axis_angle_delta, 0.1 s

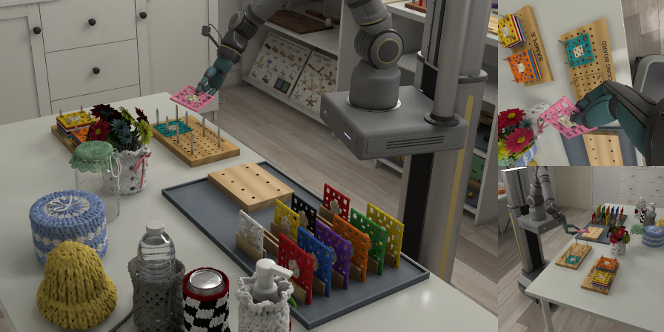R 532 -47 168, 72 64 -25, -6 -31 -95, 2, tips 13 31 105, 17 45 106, 4 46 105. Base. Camera 867 1645 828, -24 -86 -45, -96 26 1

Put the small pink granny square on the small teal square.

position: 1.5 -7.8 -1.6; rotation: 0.51 -0.05 -0.86 23.3; gripper: 0.0; thumb: 0.1 0.9 -0.3; index: 0.0 -0.6 -0.2; middle: 0.0 -0.2 -0.1
base: 0.0 0.0 0.0
